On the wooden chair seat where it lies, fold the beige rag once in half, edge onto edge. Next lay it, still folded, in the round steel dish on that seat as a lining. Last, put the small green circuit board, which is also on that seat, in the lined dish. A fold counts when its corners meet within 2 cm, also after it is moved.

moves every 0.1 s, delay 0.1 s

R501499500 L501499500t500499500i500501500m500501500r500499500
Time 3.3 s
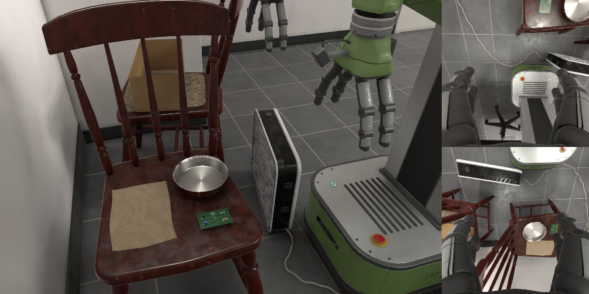C537 R527579474500600500528500404126t518426647i518574647m482574647r482426647e595544496 L555583382500600500472500596126t518574647i518426647m482426647r482574647e625545403

R500498495t500506500i500494500m500494500r500506500 L495497502t500494500i500506500m500506500r500494500
R499495486t500512500i500489500m500489500r500511500 L486493504t500488500i500512500m500512500r500488500
R497491474t500511500i500489500m500489500r500511500 L474488507t500489500i500512500m500512500r500489500
R496490467500500501500t500509499i500490499m500490499r500510499 L462483510t500491500i500511500m500511500r500489500
R497493476t500506500i500489500m500489500r500511500 L467485509t500494500i500511500m500511500r500489500
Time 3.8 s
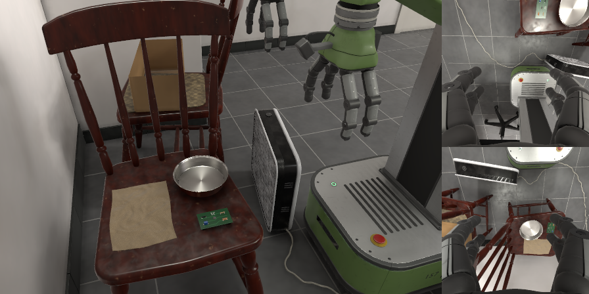C537 R526577468500600500528500404110t518437647i518563647m482563647r482437647e593542495 L549581384500600500472500596110t518563647i518437647m482437647r482563647e620542402

Rt500505500i500489500m500489500r500511500 L484492505t500495500i500511500m500511500r500489500
R502499500499500500500t500505500i500488500m500488500r500512500 Lt500495500i500511500m500511500r500489500
Rt500507500i500489500m500489500r500511500 Lt500493500i500511500m500511500r500489500
Rt500508500i500496500m500496500r500504500 Lt500492500i500510500m500510500r500489500
Rt500508500i500496500m500496500r500504500 Lt500491500i500505500m500505500r500496500
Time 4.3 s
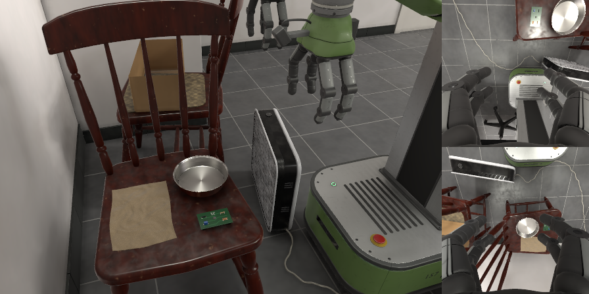C537 R526575462499600500528500404082t518448647i518546647m482546647r482454647e591541493 L540577386500600500472500596081t518552647i518455647m482455647r482545647e612538401

Ri500499500m500499500r500501500 Lt500491500i500504500m500504500r500496500
Rt500505500i500485499m500485499r500515499 Lt500496500i500501500m500501500r500499500
Rt500499500i500499500m500499500r500501500 Lt500495500i500515498m500515498r500485498
Rt500502500i500497500m500497500r500503500 Lt500499500i500501500m500501500r500499500
R501499499t500502500i500506500m500506500r500494500 L500499500t500494499i500506499m500506499r500493499
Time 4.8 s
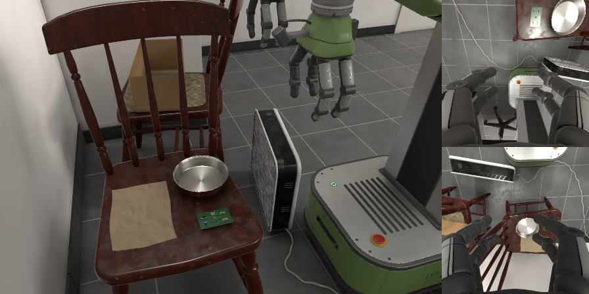C537 R525575462499600500528500404066t518455647i518537647m482537647r482463647e591541493 L540577386500600500472500596065t518543647i518462647m482462647r482538647e612538401

R499497491 L493496502t500498500i500494501m500494501r500506501
R497494480 L483492505t500499500
R494489466 L471488508i500495500m500495500r500505500
R492484456 L462484510e461488499
R483478455e487491486 L456480511e458482500
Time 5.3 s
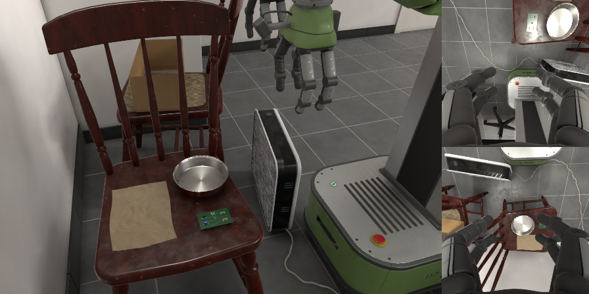C537 R524572452500600500528500404070t518457647i518543647m482543647r482457646e587539489 L531573388501600500472500596062t518539647i518461647m482461647r482539647e605535400

R473476461 L454479512
R460474473 L454479512
R452474486499501500500 L453479513
R448475494499502500500 L455480512
R448476498 L460481512500499502500
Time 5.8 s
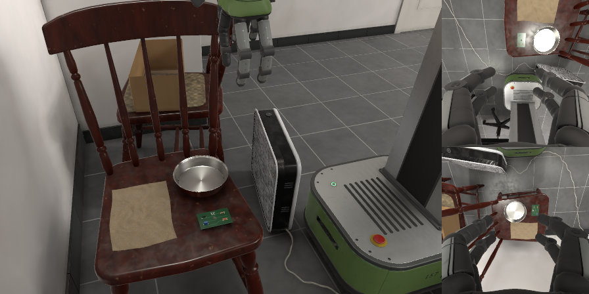C537 R505560436501600500527500404070t518457647i518543646m482543646r482457646e568526475 L506563394501600500472500596063t518539647i518460646m482460646r482540646e582523401

R450476499 L469485509
R454478499499501502500 L480489506
R464482500 L491494503
R476487500
R489493501
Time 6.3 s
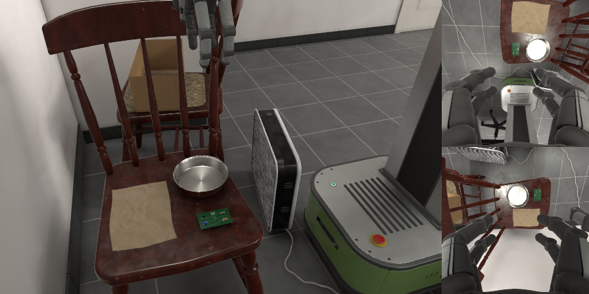C537 R482550435501600500525500403070t518457647i518543646m482543646r482457646e547513469 L494558397500600500471500596063t518539647i518460646m482460646r482540646e569514402

R497497501500500501500
hold
hold
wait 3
R502499501 L502499500
hold
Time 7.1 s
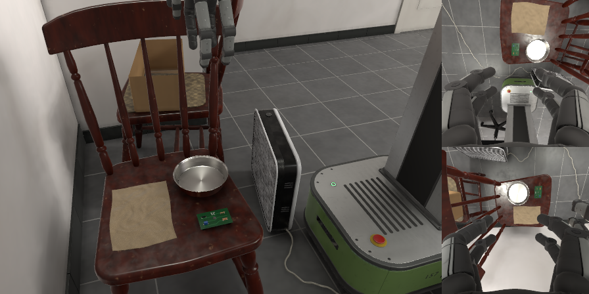C537 R480549435500600500525500403070t518457647i518543646m482543646r482457646e545512468 L494558397500600500471500596063t518539647i518460646m482460646r482540646e569514402

R502499501 L502499500
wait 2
L501500500
R502502500e498503499 L501502500e498503500
R501506500e498507499 L501506500e498506500
R501510501e498510500 L502509500e498510500
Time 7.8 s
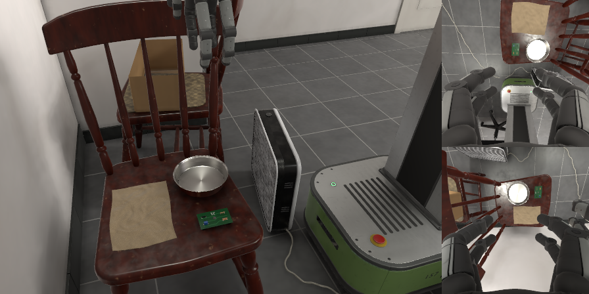C537 R480549435500600500525500403070t518457647i518543646m482543646r482457646e545512468 L494558397500600500471500596063t518539647i518460646m482460646r482540646e569514402

R501512501e498513500 L501512500e498513500
R502515500e498517500 L501516501e498516500
R502518500e498520499 L501519501e498519500
R501521501e498522500 L502521500e498522500
R501525501e498525500 L502524500e498524500
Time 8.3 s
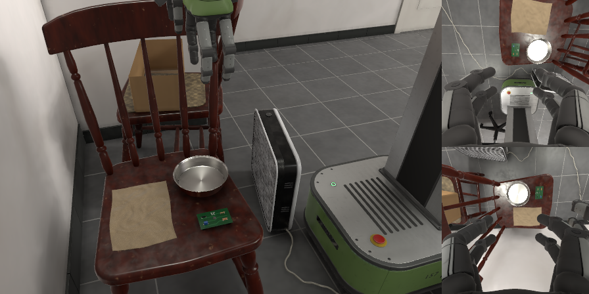C537 R480557435500600500525500403070t518457647i518543646m482543646r482457646e545520468 L494566397500600500471500596063t518539647i518460646m482460646r482540646e569522402

R501526500e498526500 L501526500e498525500
R502525500e498526500 L501526500e498525500
R502524500e498525500 L501524500e498524500
R502522501e498523500 L501521500e498523500
R501522501e498523500 L501522501e498523500
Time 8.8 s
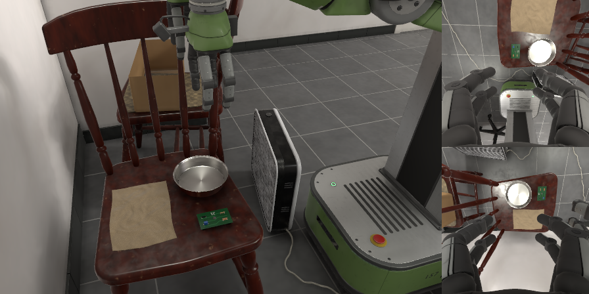C537 R480571435500600500525500403070t518457647i518543646m482543646r482457646e545534468 L494580397500600500471500596063t518539647i518460646m482460646r482540646e569535402

R501522501e498523500 L502522501e498523500
R501522500e498522499 L502522500e498523500
R501521500e498522499 L501521500e498522500
R502520500e498522499 L501521500e498521500
R502521501e498522500 L501521500e498522500
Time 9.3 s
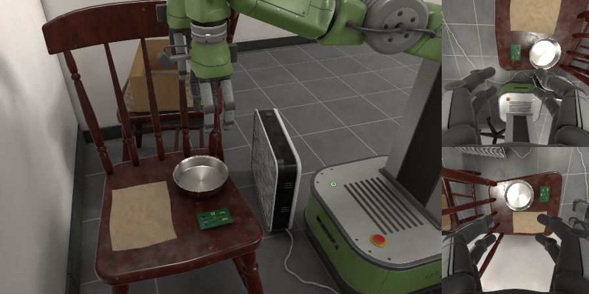C537 R480583435500600500525500403070t518457647i518543646m482543646r482457646e545546468 L494591397500600500471500596063t518539647i518460646m482460646r482540646e569547402

R501520501e498521500 L501520500e498521500
R501520500e498521500 L501520500e498521500
R501519500e498520499 L501519500e498520500
R502520500e498520500 L501519500e498520500
R501519501e498520500 L501520500e499520500
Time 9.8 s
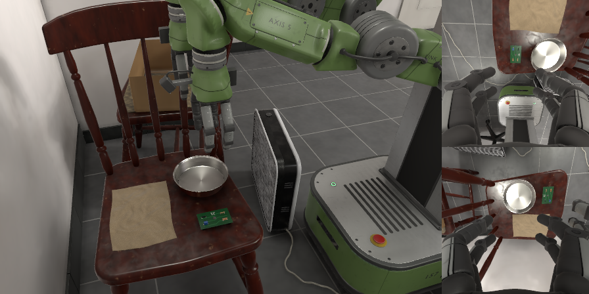C537 R480594435500600500525500403070t518457647i518543646m482543646r482457646e545557468 L494603397500600500471500596063t518539647i518460646m482460646r482540646e569559402

R501519501e498520500 L502520501e499520500
R501517500e498519500 L502518501e498519500
R501518500e498519499 L501517500e498519500
R501518500e498520500 L501518500e498519500
R501519501e499520500 L501520500e498520500
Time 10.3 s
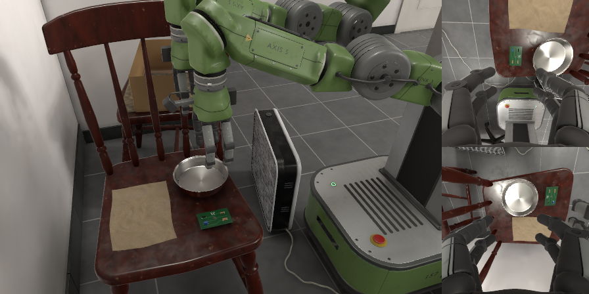C537 R480604435500600500525500403070t518457647i518543646m482543646r482457646e545567468 L494613397500600500471500596063t518539647i518460646m482460646r482540646e569569402

R501519501e499520500 L501519500e498519500
R502517500e499518500 L501517500e498518500
R502517500e499518500 L501517500e498518500
R501516500e498517500 L501516500e498517500
R501517501e498518500 L501516500e498517500
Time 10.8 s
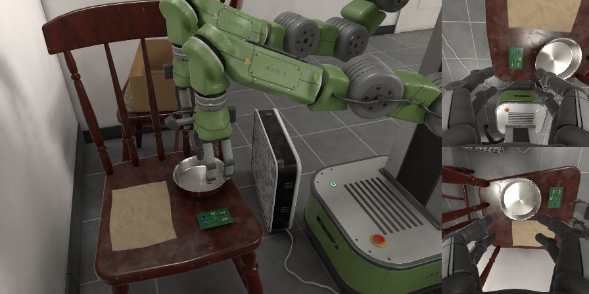C537 R480613435500600500525500403070t518457647i518543646m482543646r482457646e545577468 L494622397500600500471500596063t518539647i518460646m482460646r482540646e569579402

R501516501e498518500 L501517500e498517500
R501517500e498518500 L501517501e499518500
R501517500e498518499 L501517501e498518500
R501516500e498517500 L501516500e498517500
R501516501e499517500 L501516500e499516500
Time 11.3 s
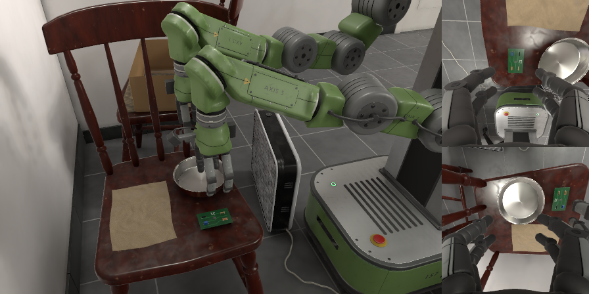C537 R480623435500600500525500403070t518457647i518543646m482543646r482457646e545587468 L494631397500600500471500596063t518539647i518460646m482460646r482540646e569588402

R501514501e498515500 L501514500e499515500
R501514500e498515500 L501514500e498515500
R501514500e498516499 L501515500e498516500
R501516500e499517500 L501516500e498517500
R501516500e499516500 L501516500e498517499
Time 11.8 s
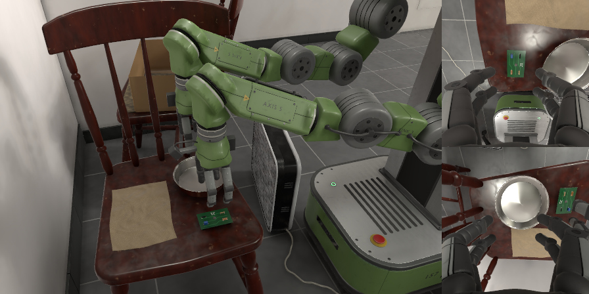C537 R480632435500600500525500403070t518457647i518543646m482543646r482457646e545595468 L494641397500600500471500596063t518539647i518460646m482460646r482540646e569596402

R501514500e498516499 L501514500e498515499
R501515501e499517500 L501515500e499516500
R501515501e499516500 L501514500e498516500
R501515501e498516499 L501515501e498516500
R501513500e498515499 L501514501e498515500
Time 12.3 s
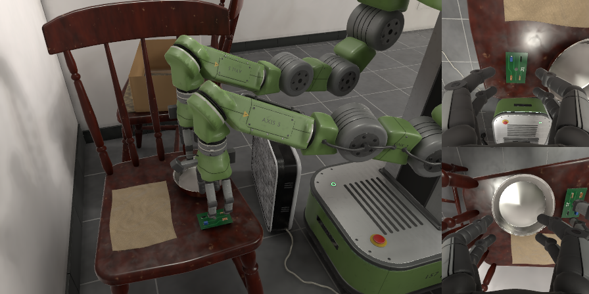C537 R480641435500600500525500403070t518457647i518543646m482543646r482457646e545603468 L494649397500600500471500596063t518539647i518460646m482460646r482540646e569605402

R501512500e498513499 L501512500e498513499
R501509500e498510499 L501508500e498510499
R501505500e498507499 L501505500e498508499
Re498504499 Le498504499
R501500501
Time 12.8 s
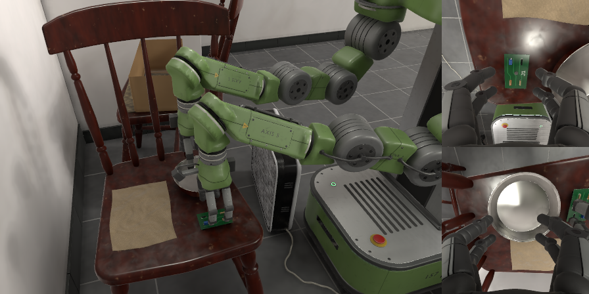C537 R480646435500600500525500403070t518457647i518543646m482543646r482457646e545609468 L494654397500600500471500596063t518539647i518460646m482460646r482540646e569611402

hold
hold
hold
L500505500
L500511500500501500500
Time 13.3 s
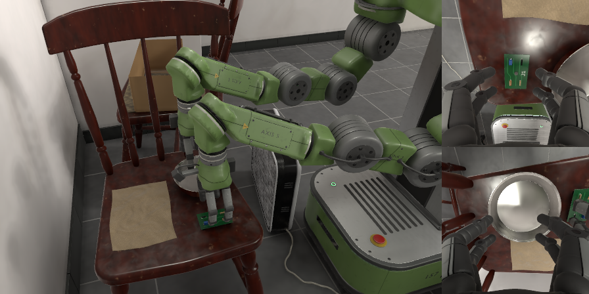C537 R480646435500600500525500403070t518457647i518543646m482543646r482457646e545610468 L494655397500600500471500596063t518539647i518460646m482460646r482540646e569611402

L501516501e500506500
L501517501e500507501
L500515501e500507500
L500512501500501500500
hold
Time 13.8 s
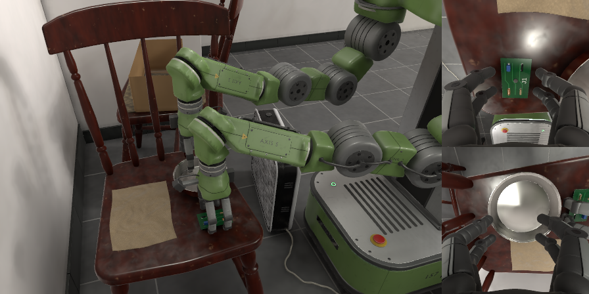C537 R480646435500600500525500403070t518457647i518543646m482543646r482457646e545610468 L494663398500600500472500596063t518539647i518460646m482460646r482540646e570615402

R501499500 L501501500
hold
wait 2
L501500500
hold
hold
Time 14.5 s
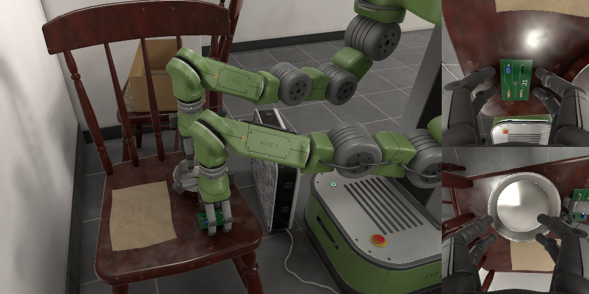C537 R480646435500600500525500403070t518457647i518543646m482543646r482457646e545610468 L494664397500600500473500596063t518539647i518460646m482460646r482540646e570616402

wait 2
Lt500495500i500505500m500505500r500495500
hold
Lt500495500i500505500m500505500r500495500
Lt500495500i500505500m500505500r500495500
Lt500495500i500505500m500505500r500495500
Lt500495500i500505500m500505500r500495500
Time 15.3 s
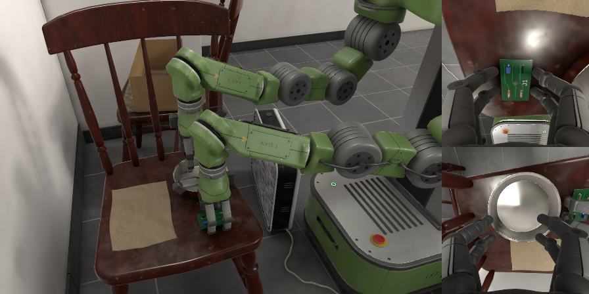C537 R480646435500600500525500403070t518457647i518543646m482543646r482457646e545610468 L494664397500600500473500596053t518534647i518465646m482465646r482535646e570616402

Lt500494500i500505500m500505500r500495500
L501500501t500498500i500503500m500502500r500498500
Lt500495498i500508498m500508498r500493498
Lt500494498i500510498m500509498r500491498
L500500500r500492498
hold
L501500500
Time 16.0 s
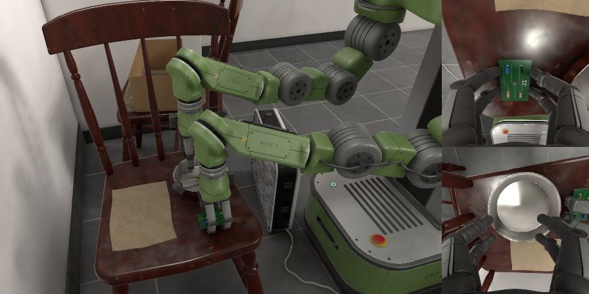C537 R480646435500600500525500403070t518457647i518543646m482543646r482457646e545610468 L494664398500600500473500596046t518530647i518468646m482469646r482531646e570616402

hold
hold
L501501500
hold
L501500500
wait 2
L501492500
L501482499
L501468497500501500500
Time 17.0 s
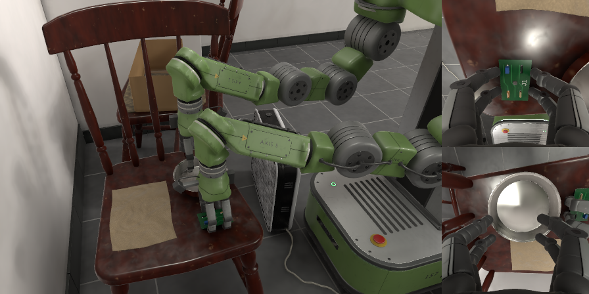C537 R480646435500600500525500403070t518457647i518543646m482543646r482457646e545610468 L494663398500600500473500596046t518530647i518468646m482469646r482531646e570615402

L504461492500502500500
L510466479500503500500
R500499499 L516479465500504500500
R495498493499500501500e498499499 L520490456500504500500e511502480
R490496485498500502500 L521495453500504499500
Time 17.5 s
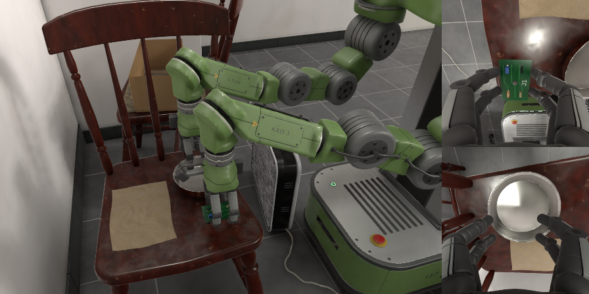C537 R480646434500600500525500403070t518457647i518543646m482543646r482457646e545610468 L499648387500600500478500597046t518530647i518468646m482469646r482531646e572606398

R483495475498500504500e488488486 L521497453500504499500
R477493468497500505500 L521497453500504500500
R476494464496501506500 L521498453500503500500
R476496463496501507500 L521497453499503499500
R479500462497500510500 L520496456499503499500
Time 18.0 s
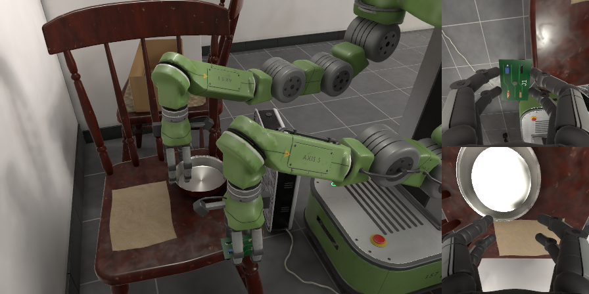C537 R469644419493600496525497403070t518457647i518543646m482543646r482457646e538603461 L510647361500600500484500599046t518530647i518468646m482469646r482531646e579608387

R483504460497500514500 L518497461500503500500
R488510460497500517500e505504489 L514498470500503500500e503506485
R491514461497501517500 L510498481
R494513469497501515500 L505498491
R497509478498500511500
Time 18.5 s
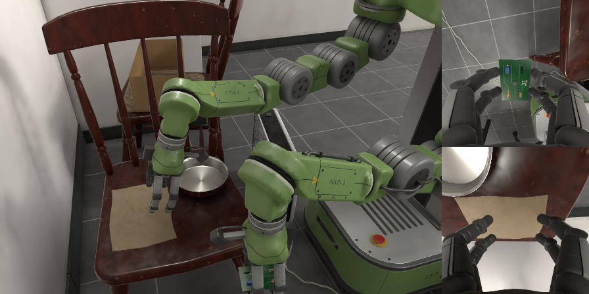C537 R461649399470595492525499403070t518457647i518543646m482543646r482457646e540599451 L517646345500600500489500599046t518530647i518468646m482469646r482531646e582608379

R498504489
hold
R501499501499500501500
R501500501
R501500501
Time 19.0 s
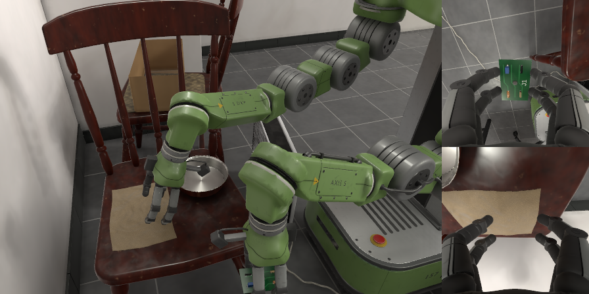C537 R460651394463592490525500403070t518457647i518543646m482543646r482457646e543603448 L517646345500600500488500599046t518530647i518468646m482469646r482531646e582608378

hold
hold
R501499502
R501499503 L500499502
hold
hold
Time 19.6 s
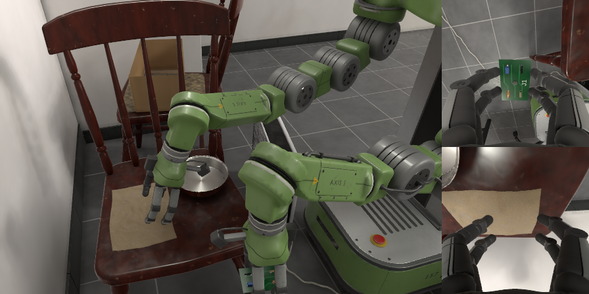C537 R460651394463592490525499403070t518457647i518543646m482543646r482457646e543604449 L517646345500600500488500599046t518530647i518468646m482469646r482531646e582608378

R501499501
hold
R501502501
R501509502
R502516502501500500500
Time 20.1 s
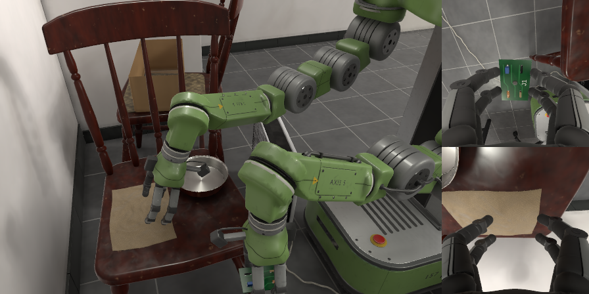C537 R460651394463592490525499403070t518457647i518543646m482543646r482457646e543604449 L517646345500600500488500599046t518530647i518468646m482469646r482531646e582608378

R502522502
R502521501
R501517502
R501510502
R501505502500500499500
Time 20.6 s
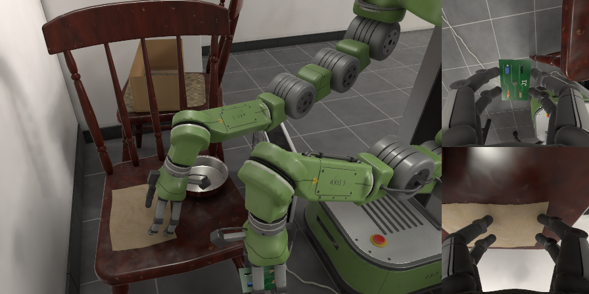C537 R460661395463593491525500403070t518457647i518543646m482543646r482457646e543608449 L517646345500600500488500599046t518530647i518468646m482469646r482531646e582608378

hold
hold
R502499501
hold
hold
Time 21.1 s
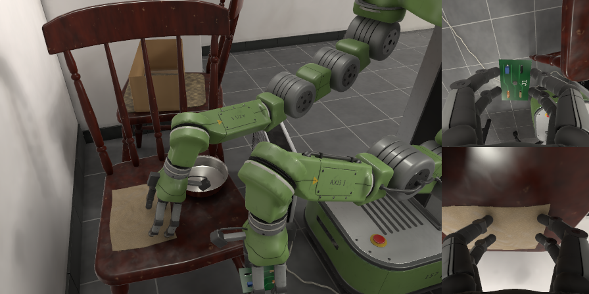C537 R460662395464593491525500403070t518457647i518543646m482543646r482457646e543608449 L517646345500600500488500599046t518530647i518468646m482469646r482531646e582608378

hold
hold
R501500501
R500501501
R500502501
R500503501
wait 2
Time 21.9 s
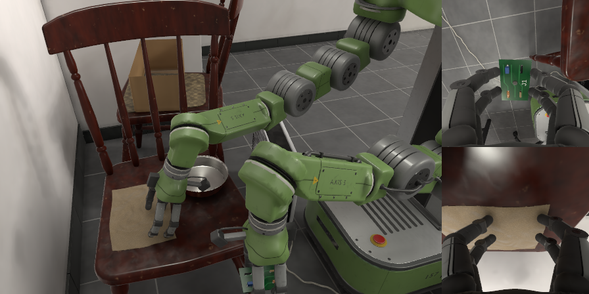C537 R460663395464593491525500403069t518457647i518542646m482543646r482457646e543606449 L517646345500600500488500599046t518530647i518468646m482469646r482531646e582608378

hold
Ri500501501
R503502502501499500500
R507502501501494499500
R512503498502488497500
R516504497503485495500
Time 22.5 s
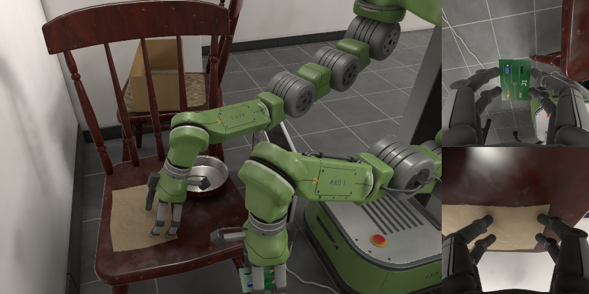C537 R461663394466593489530500405070t518457647i518543647m482543646r482457646e543607449 L517646345500600500488500599046t518530647i518468646m482469646r482531646e582608378

R518505496503483494500
R518506497504482495500
R518506498504482495500i500502501
R519506499504482495500
R519506499504482495500i500503501
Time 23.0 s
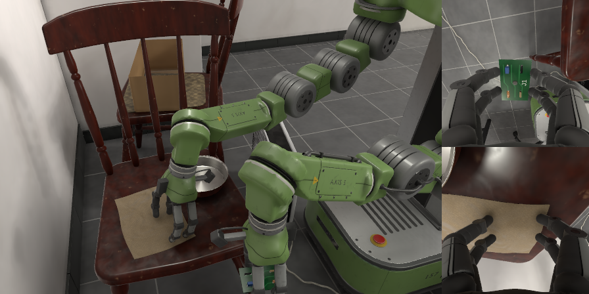C537 R469663392478596485558500418068t518457647i518541646m482543646r482457646e543607449 L517646345500600500488500599046t518530647i518468646m482469646r482531646e582608378

R518506500505482495500i500504501
R518506500505482496500
R519506501505482497500i500505501
R519506502505482497500
R518505502506482497500i500506501
